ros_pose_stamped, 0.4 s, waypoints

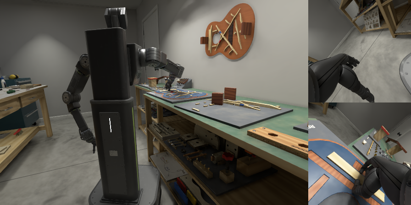R 692 -257 801, 0 0 -100, 87 50 0, 9, tips 15 24 90, 15 53 92, 5 38 54, -8 35 48, -18 35 44. L 128 289 436, 6 5 -100, -98 -21 -7, 81, tips 13 10 103, 18 -89 104, 3 -90 105, -11 -90 102, -24 -88 86. Base. Camera -904 -361 1035, 96 15 -22, 15 -99 -5
right_pose: {position: {x: 0.6924, y: -0.2573, z: 0.8007}, orientation: {x: 0.500, y: 0.866, z: -0.002, w: 0.000}}
right_gripper: {position: 0.0090}
right_thumb: {thumb_x: 0.0148, thumb_y: 0.0238, thumb_z: 0.0905}
right_index: {index_x: 0.0152, index_y: 0.0532, index_z: 0.0917}
right_middle: {middle_x: 0.0052, middle_y: 0.0377, middle_z: 0.0540}
right_ring: {ring_x: -0.0082, ring_y: 0.0348, ring_z: 0.0485}
right_little: {little_x: -0.0180, little_y: 0.0346, little_z: 0.0438}
left_pose: {position: {x: 0.1280, y: 0.2887, z: 0.4356}, orientation: {x: -0.776, y: 0.629, z: -0.008, w: 0.036}}
left_gripper: {position: 0.0806}
left_thumb: {thumb_x: 0.0127, thumb_y: 0.0104, thumb_z: 0.1033}
left_index: {index_x: 0.0177, index_y: -0.0891, index_z: 0.1042}
left_middle: {middle_x: 0.0034, middle_y: -0.0896, middle_z: 0.1052}
left_ring: {ring_x: -0.0105, ring_y: -0.0901, ring_z: 0.1021}
left_little: {little_x: -0.0237, little_y: -0.0879, little_z: 0.0857}
base: {forward: 0.0000, left: 0.0000, turn_left: 0.000}

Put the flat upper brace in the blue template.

right_pose: {position: {x: 0.6924, y: -0.2574, z: 0.8001}, orientation: {x: 0.496, y: 0.868, z: -0.002, w: 0.001}}
right_gripper: {position: 0.0114}
right_thumb: {thumb_x: 0.0148, thumb_y: 0.0217, thumb_z: 0.0905}
right_index: {index_x: 0.0150, index_y: 0.0552, index_z: 0.0917}
right_middle: {middle_x: 0.0053, middle_y: 0.0377, middle_z: 0.0539}
right_ring: {ring_x: -0.0082, ring_y: 0.0344, ring_z: 0.0487}
right_little: {little_x: -0.0178, little_y: 0.0346, little_z: 0.0438}
left_pose: {position: {x: 0.1284, y: 0.2885, z: 0.4357}, orientation: {x: -0.774, y: 0.632, z: -0.008, w: 0.033}}
base: {forward: 0.0001, left: 0.0000, turn_left: 0.000}
